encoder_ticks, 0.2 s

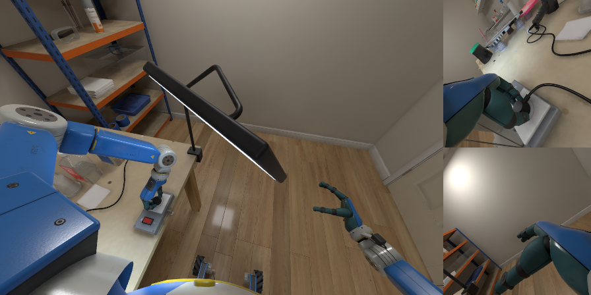R joints -10 58 -29 93 22 31 111, 474 -294 130, 37 93 -9, 93 -37 1, 96, tips 15 -12 123, 21 106 124, 4 106 125. L joints 64 66 -104 101 -85 80 25, 358 346 56, 0 1 -100, 94 -34 0, 24, tips 16 -25 124, 22 -64 125, 5 -65 125. Torso joints 679. Base. Camera 126 12 708, 66 14 -74, 21 -98 0
1934,2709,1722,3104,2296,2397,3307,96,15,-12,123,21,106,124,4,106,125,2777,2804,863,3199,1085,2954,2333,24,16,-25,124,22,-64,125,5,-65,125,679,0,0,2048

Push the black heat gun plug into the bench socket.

1932,2711,1724,3108,2297,2395,3307,96,15,-12,123,21,106,124,4,106,125,2779,2810,864,3209,1087,2954,2335,9,19,-59,111,20,-42,116,5,-53,121,678,0,0,2048
